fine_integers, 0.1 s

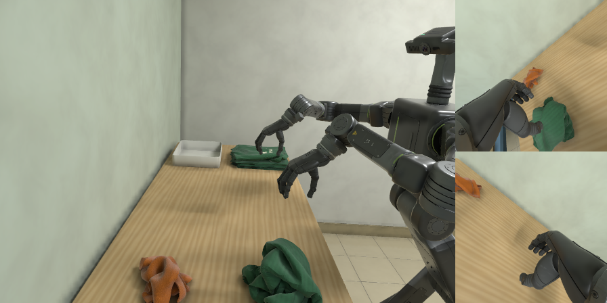R 491 -211 283, 3 0 -100, 100 -1 3, 55, tips 15 12 124, 21 81 125, 4 82 125, -12 82 122, -28 85 109. L 438 211 292, 3 0 -100, -100 0 -3, 55, tips 15 -12 124, 21 -82 125, 4 -82 125, -13 -83 122, -28 -84 110. Base. Camera 607 1121 678, 4 -96 -29, -100 -5 5
49093,-21131,28283,22107,21973,318,5498,1466,1157,12428,2102,8147,12508,383,8164,12534,-1232,8215,12201,-2756,8462,10921,43829,21086,29202,-22026,22110,-239,5484,1505,-1183,12430,2087,-8171,12535,418,-8163,12526,-1254,-8256,12189,-2792,-8448,10959,0,0,0

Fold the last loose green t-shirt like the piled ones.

49075,-21042,28311,22116,21982,343,5529,1477,1133,12427,2099,8166,12509,389,8095,12534,-1229,8233,12202,-2788,8443,10911,43808,21184,29191,-22024,22104,-231,5510,1457,-1138,12429,2083,-8144,12536,424,-8087,12525,-1251,-8270,12191,-2783,-8447,10960,-144,2688,-13
